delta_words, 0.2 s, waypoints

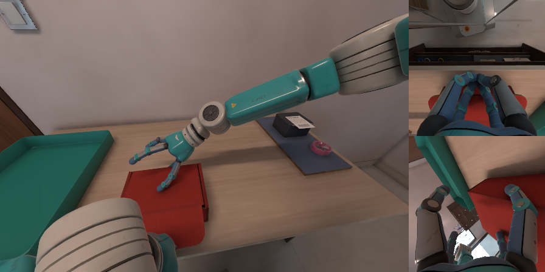R -140 300 253, -79 57 -22, 43 27 -86, 120, tips 0 -66 123, 68 0 123, 0 67 123, -66 0 123. L -82 350 49, -2 99 12, -59 9 -80, 0, tips 0 6 124, 8 0 124, 0 -7 123, -7 0 124. Base. Head -23 38. Camera 1200, 0 61 79, 100 0 0

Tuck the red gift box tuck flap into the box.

R left 4 up 1 away 6 tipnear 7 cw 5 tipright 2 close 1t500500500i498500500m500500500r500500500 L left 1 up 2 away 8 tipaway 2t500495497i493500497m500505497r507500496 B500500500
